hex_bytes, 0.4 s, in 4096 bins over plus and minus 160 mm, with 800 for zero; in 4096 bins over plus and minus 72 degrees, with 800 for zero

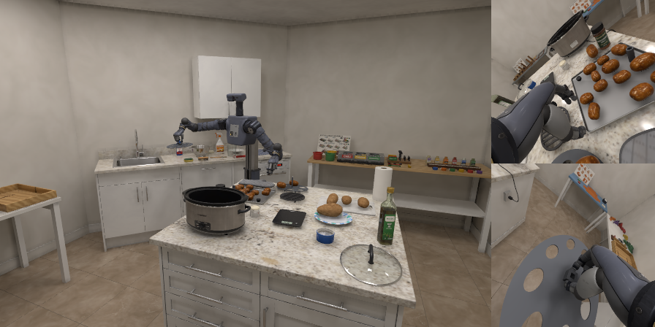R -605 412 2617, 0 100 0, -47 0 -88, 9, tips 15 30 124, 15 62 126, 7 45 63, -10 43 56, -22 42 51. L 191 563 2135, -5 99 -13, 36 14 92, 57, tips 15 -11 125, 24 -83 125, 6 -83 125, -10 -41 66, -21 -40 59. Base. Camera 715, 0 22 97, 100 0 0

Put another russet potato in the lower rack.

800800800800800800FFF800800800800800800800800800800800800800800800AFE49B8697BD8028086618008008008017ED800800800800800800800800800800800800800
